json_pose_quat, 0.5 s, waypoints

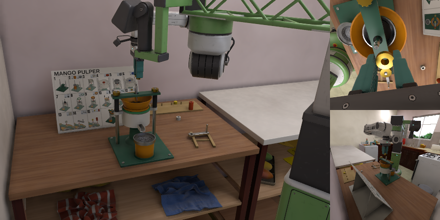R 669 -29 322, 1 0 -100, 83 -56 1, 29. Base. Camera -175 910 703, 55 -74 -40, -79 -61 4
{"arm": {"position": [0.669, -0.029, 0.322], "rotation": [0.002, 0.882, 0.472, 0.002], "gripper": 0.029}, "base": [0.000, 0.000, 0.000]}

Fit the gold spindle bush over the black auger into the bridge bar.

{"arm": {"position": [0.666, -0.010, 0.313], "rotation": [-0.002, 0.871, 0.491, 0.004], "gripper": 0.001}}
